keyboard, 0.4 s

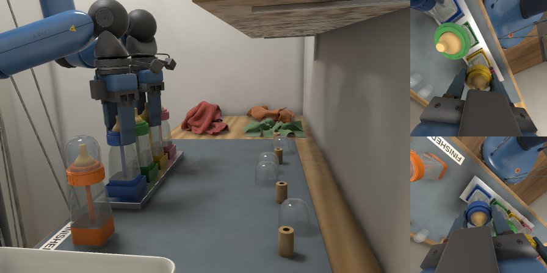R -178 157 680, 0 100 0, -63 0 78, 55. L -149 158 845, 0 100 0, -63 0 77, 55. Base. Camera 306, -1 24 97, 100 5 0

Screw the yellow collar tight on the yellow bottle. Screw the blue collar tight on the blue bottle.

R> e19 z10 L> e19 z15
